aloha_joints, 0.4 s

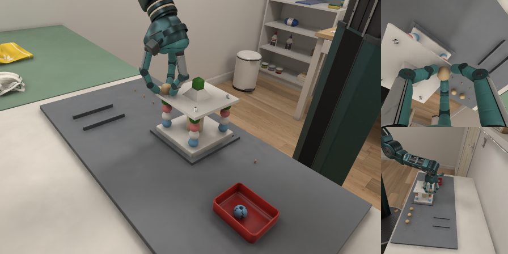R joints -24 36 54 37 -105 71, 479 251 152, 1 0 -100, 75 -66 1, 30, tips 0 -23 153, 20 12 153, -20 12 153. Torso joints 836. Base. Camera 425 835 429, -1 -83 -56, -100 -2 5
[-0.426, 0.636, 0.938, 0.650, -1.827, 1.234, 0.20, 0.000, -0.023, 0.153, 0.020, 0.012, 0.153, -0.020, 0.012, 0.153, 0.836, 0.000, 0.000, 0.000]

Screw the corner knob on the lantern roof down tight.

[-0.443, 0.707, 0.809, 0.583, -1.908, 1.023, 0.05, 0.000, -0.012, 0.149, 0.007, 0.004, 0.147, -0.006, 0.004, 0.147, 0.836, 0.000, 0.000, 0.000]
